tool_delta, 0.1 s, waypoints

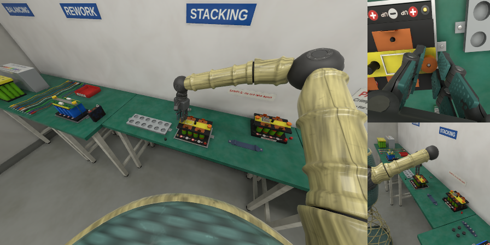R -12 535 593, -1 100 0, -75 -1 66, 22. Camera 643, 0 70 71, 100 0 0

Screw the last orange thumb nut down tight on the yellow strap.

R500500500500499596495
